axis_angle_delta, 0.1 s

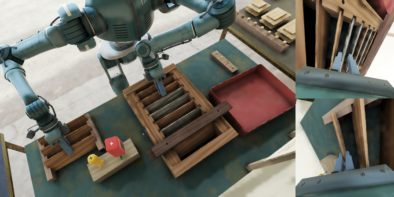R 374 -482 48, 62 0 -78, -78 0 -62, 7. L 366 -19 80, 62 0 -79, 79 0 62, 19. Base. Camera 708 -236 743, -46 19 -87, 51 86 -8

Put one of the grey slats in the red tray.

right position: 0.0 0.0 0.0; gripper: 0.0
left position: 1.2 0.2 -1.4; rotation: -0.13 0.95 -0.28 0.1
base: 0.0 0.0 0.0
